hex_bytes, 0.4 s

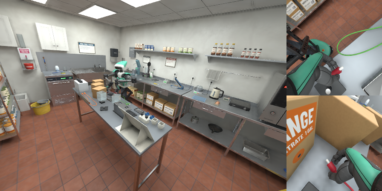R -657 800 1929, 2 98 -21, -89 11 44, 31, tips 15 24 125, 24 70 126, 6 70 125, -10 40 66, -21 39 60. L -451 751 1841, -39 79 -48, -64 -60 -48, 16, tips 15 -31 125, 24 -62 126, 7 -62 124, -10 -43 56, -22 -42 51. Base. Camera 1679, 4 38 92, 100 -9 0

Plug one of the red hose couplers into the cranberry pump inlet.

800800800800800800CC58018518018017AF8008017C27FD800800800800800800800800800800800800FC8800800800800800800800800800800800800800800800800800800
